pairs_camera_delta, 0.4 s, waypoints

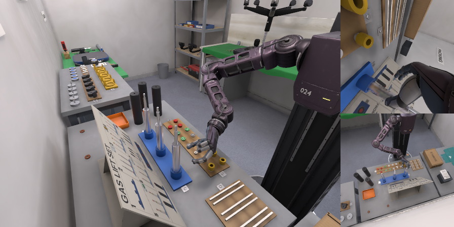R 79 141 613, -89 44 7, 21 56 -80, 51, tips 13 8 105, 20 71 106, 6 73 105, -8 33 56, -18 33 50. Base. Camera 561, -2 -84 -54

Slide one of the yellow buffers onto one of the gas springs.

position x=+21 y=+6 z=+10 rotation rx=+0.6 ry=+13.2 rz=-12.2 grip=-16 thumb thumb_x=+0 thumb_y=+11 thumb_z=-1 index index_x=-1 index_y=-10 index_z=-1 middle middle_x=+0 middle_y=-10 middle_z=+0 ring ring_x=+0 ring_y=+0 ring_z=+0 little little_x=+0 little_y=+0 little_z=+0 | base forward=+0 left=+0 turn_left=+0.0
